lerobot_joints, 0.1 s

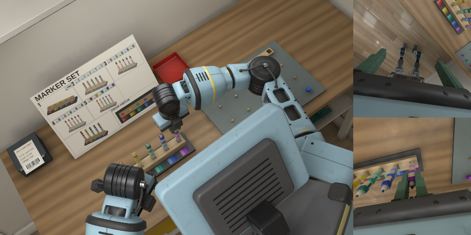R joints 116 49 -81 96 89 -97 76, 541 -283 147, 1 0 -100, -50 -87 0, 15. L joints 153 18 -81 86 -57 110 -103, 423 54 423, 0 0 -100, 0 -100 0, 110. Torso joints 392. Base. Camera 92 228 1481, 30 -36 -88, -89 -43 -13
{"right_j1.pos": 115.8, "right_j2.pos": 48.9, "right_j3.pos": -81.4, "right_j4.pos": 95.5, "right_j5.pos": 88.9, "right_j6.pos": -96.9, "right_j7.pos": 76.3, "right_grip.pos": 13, "left_j1.pos": 152.5, "left_j2.pos": 17.6, "left_j3.pos": -80.9, "left_j4.pos": 85.6, "left_j5.pos": -56.9, "left_j6.pos": 109.8, "left_j7.pos": -103.3, "left_grip.pos": 100, "t1.pos": 391.7, "forward.pos": 0.0, "left.pos": 0.0, "turn_left.pos": 0.0}

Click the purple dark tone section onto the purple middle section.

{"right_j1.pos": 115.4, "right_j2.pos": 48.9, "right_j3.pos": -81.5, "right_j4.pos": 95.6, "right_j5.pos": 88.6, "right_j6.pos": -96.6, "right_j7.pos": 76.2, "right_grip.pos": 0, "left_j1.pos": 152.5, "left_j2.pos": 17.6, "left_j3.pos": -80.9, "left_j4.pos": 85.6, "left_j5.pos": -56.9, "left_j6.pos": 109.8, "left_j7.pos": -103.3, "left_grip.pos": 100, "t1.pos": 391.8, "forward.pos": 0.0, "left.pos": 0.0, "turn_left.pos": 0.0}
